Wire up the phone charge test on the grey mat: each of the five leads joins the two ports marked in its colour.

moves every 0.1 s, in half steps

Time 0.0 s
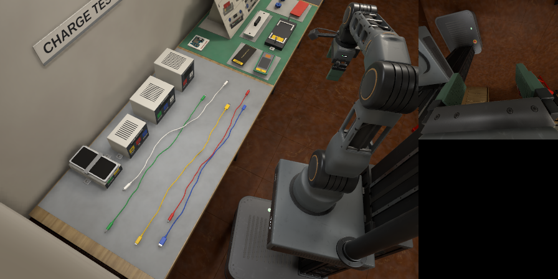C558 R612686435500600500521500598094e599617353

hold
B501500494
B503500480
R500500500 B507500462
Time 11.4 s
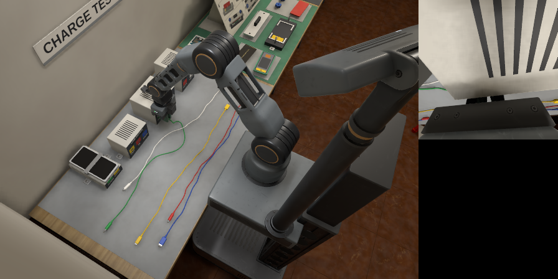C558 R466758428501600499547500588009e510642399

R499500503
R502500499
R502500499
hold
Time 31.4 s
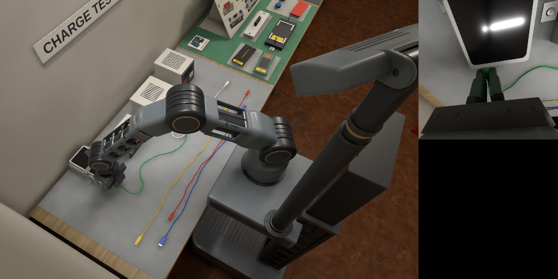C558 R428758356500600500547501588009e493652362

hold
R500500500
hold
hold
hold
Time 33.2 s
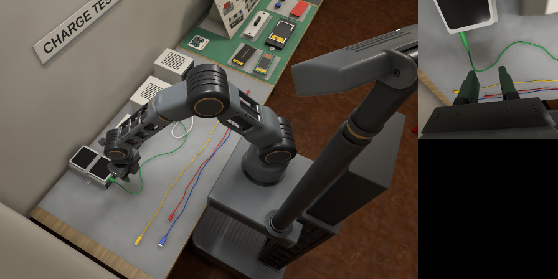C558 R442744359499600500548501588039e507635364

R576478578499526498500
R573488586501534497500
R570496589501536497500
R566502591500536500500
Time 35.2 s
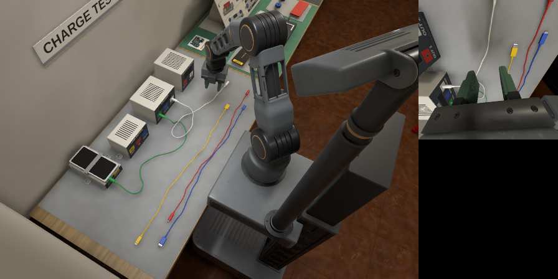C558 R516742461499600499595501470040e540631408

R555540590501536497500
R550550582501532497500
R537556565502524499500
R525552544502514499500
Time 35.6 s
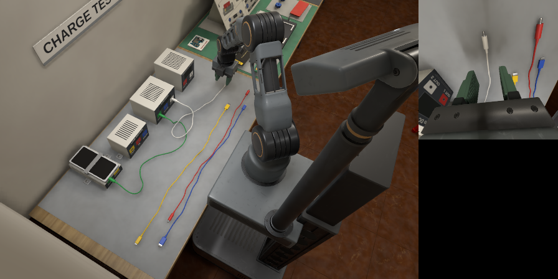C558 R526752478500600500586500449040e543641422

R517542528500506500500
R511530517500502500500
R505514507
hold
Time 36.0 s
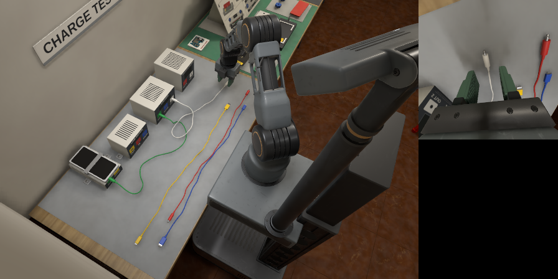C558 R529759482500600499585500447040e543646427

hold
hold
R500520500500500500481
R500538500
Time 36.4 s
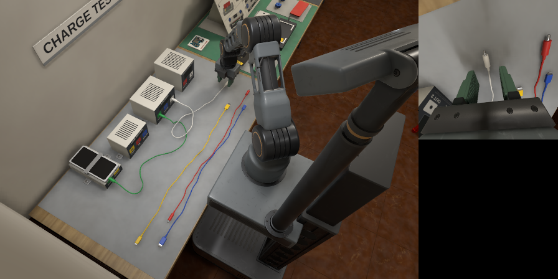C558 R529761482500600500585500447040e543647427

R498540501500502500500
R497532499
R499518498
hold
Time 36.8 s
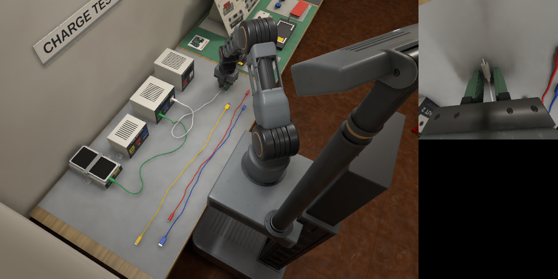C558 R529767481500600499584500446021e542651430

hold
R500500500500500500479
hold
hold
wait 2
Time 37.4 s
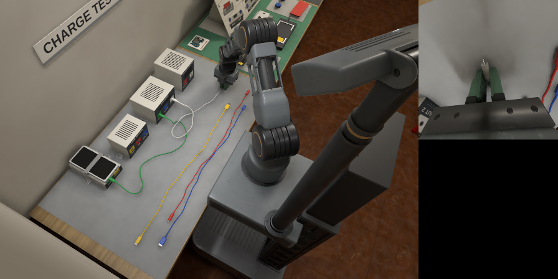C558 R529767481500600500584500446010e542651430

hold
hold
hold
R491484499501494502500
R481470501504488505500
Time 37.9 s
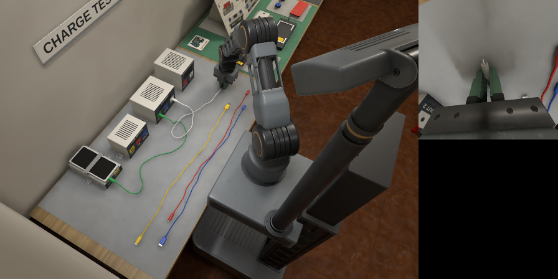C558 R527765482499600500586501448009e542650430

R477468502506474511500
R479474501507456519500
R479478501506450521500
R477480500506450521500
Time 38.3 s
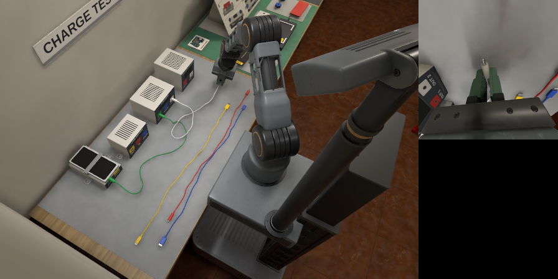C558 R523760482485599503596515478009e543646427

R475480501505448524500
R474482499500448523500
R471484498498448522500
R469488497496448523500
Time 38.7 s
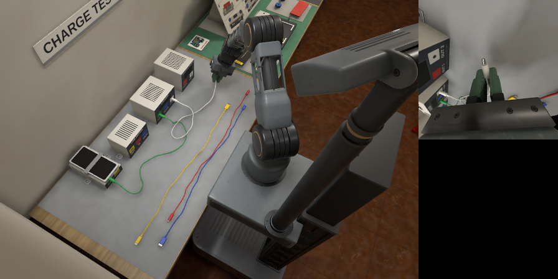C558 R516756482468595494593532516009e545647427

R471492496496448523500
R471496496493448522500
R471498496491448521500
R471502498488450519500
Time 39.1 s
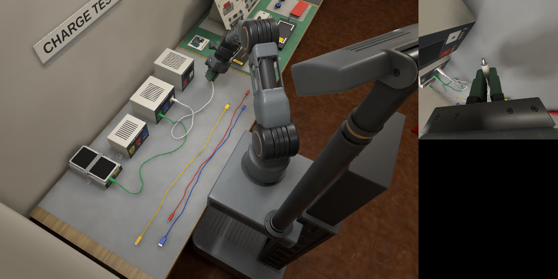C558 R510755481459587473573549547009e544653432

R474502499485450518500
R477504500485448516500
R477504500482448515500
R475506501483454513500
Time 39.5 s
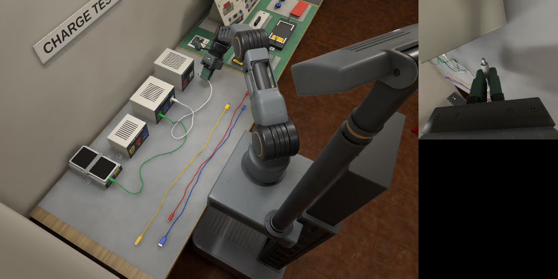C558 R504756481464577448544563564009e540668438

R476510505488468509500
R478510508495486504500
R485506506498496501500
hold
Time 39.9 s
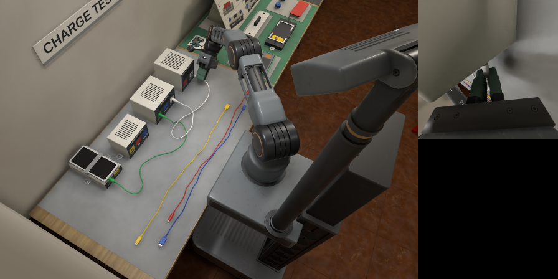C558 R500757483468574441535567565009e537679441

hold
hold
R499500503
R495500504
R491500505500502500500
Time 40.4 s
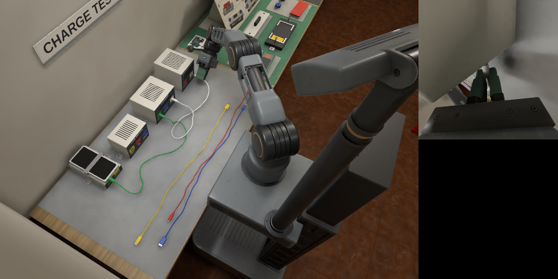C558 R500757483468574441535567565009e537680441

R491500504
R491500504
R491500505
R491500505
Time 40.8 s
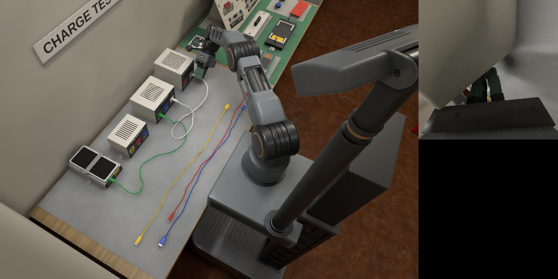C558 R498757484468574441536567565009e536682441

R489500506
R488500507
R486500509
R485500510
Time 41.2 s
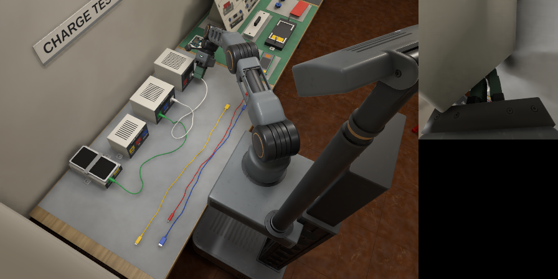C558 R497757484469574440535567565009e535684441

R482500509
R486500507
hold
R488500507
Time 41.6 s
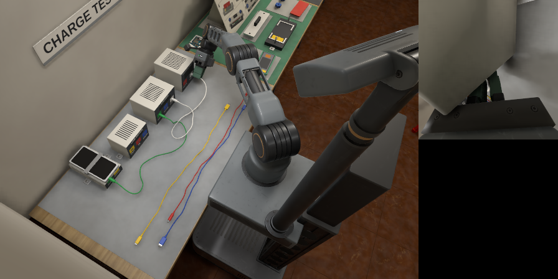C558 R496757485469574440535567565009e535685441

R493500505
R497500503
R500500500
R502500499
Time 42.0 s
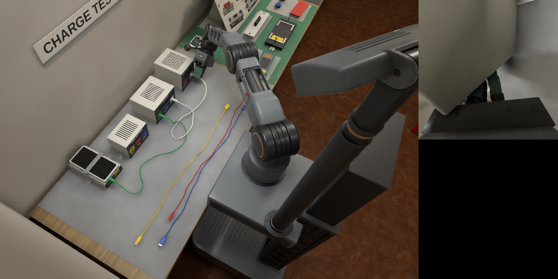C558 R496757485468574441536567565009e535683441

R504500499
hold
hold
R500500500500500500500 B500500500
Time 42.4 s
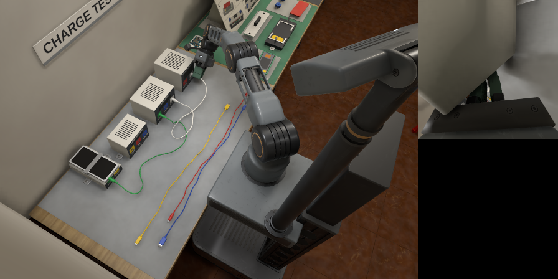C558 R496757485467574441536567565009e535683441

hold
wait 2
R500500500500500500514
hold
hold
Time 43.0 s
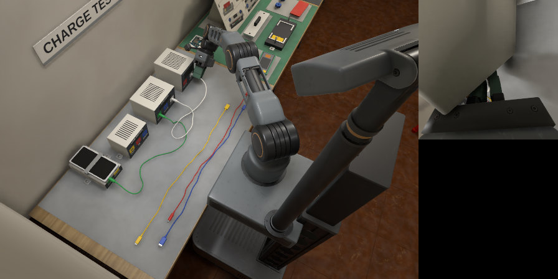C558 R496757485467574441536567565010e535683441

hold
hold
hold
R506494500
